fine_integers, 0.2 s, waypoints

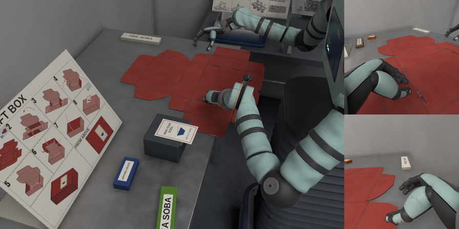R 504 -413 835, 34 66 -67, 89 -45 1, 56, tips 13 5 105, 18 74 106, 3 73 105. L 393 -39 840, -14 -61 -78, -98 17 4, 14, tips 13 -28 105, 18 -49 106, 3 -61 105. Base. Camera 355 842 1556, 17 -73 -67, -98 -21 -1
50449,-41269,83505,-21572,-13347,-9730,5640,1288,480,10473,1774,7419,10556,284,7342,10549,39278,-3857,84036,16496,-19366,5361,1381,1279,-2849,10475,1777,-4857,10610,333,-6122,10514,0,0,0

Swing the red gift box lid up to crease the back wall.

54067,-41836,83362,-21527,-12240,-11371,5627,1292,462,10427,1770,7436,10512,364,7413,10549,34300,-5352,83900,15114,-19841,5331,629,1278,-3351,10475,1776,-4207,10557,335,-6131,10510,3,5,3
